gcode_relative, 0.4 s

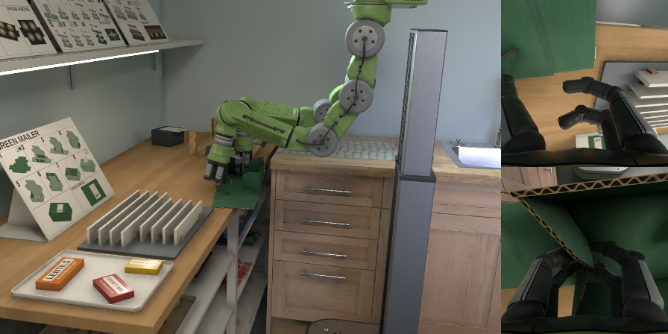R 504 -120 895, -1 1 -100, -5 100 1, 0, tips 18 -2 143, 18 13 140, -18 4 142, -18 -10 144. L 536 228 937, 21 15 -97, -6 99 14, 68, tips 18 -18 116, 18 -102 130, -18 -104 128, -18 -21 97. Base. Camera 81 1855 1477, 19 -95 -27, -98 -20 2

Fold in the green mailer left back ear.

T2 G91 G1 X-14.4 Y-50.2 Z-5.6 A0.0 B0.0 C0.0 S71.8
T2 M100 (index) 0.0 -3.7 -2.8
